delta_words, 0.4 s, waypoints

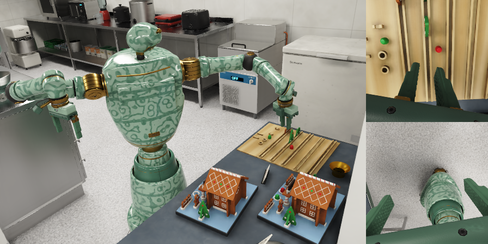R -501 549 1032, 0 100 0, -84 0 54, 110. L 433 734 1277, 12 99 10, 53 2 -85, 24. Base. Camera 871, -4 47 88, 100 9 0

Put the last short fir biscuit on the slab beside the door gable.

R right 0 L right 101 down 45 away 106 ccw 15 tipright 2 B500500500
